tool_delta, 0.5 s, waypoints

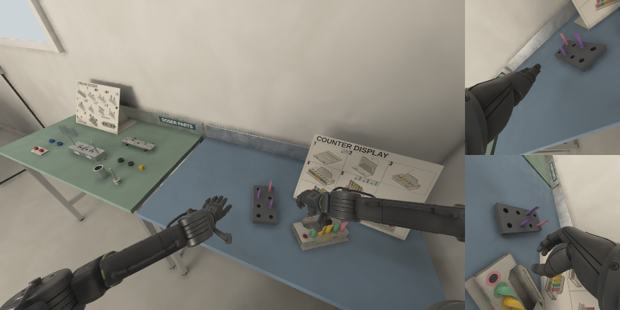R 260 564 364, 19 97 12, -47 -1 88, 24, tips 12 21 105, 19 57 105, 6 58 105, -8 34 53, -18 32 48. L -52 577 324, 2 100 9, -22 9 -97, 25, tips 46 -87 62, 23 -121 81, 4 -129 86, -15 -122 82, -33 -103 71. Base. Camera 691, 0 65 76, 100 0 0

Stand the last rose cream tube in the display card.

R499616499482498422501t500500500i500500500m500500500r500500502l500501501 L500500500500500500499t500500500i500500500m500500500r500500500l500500500 B500500500
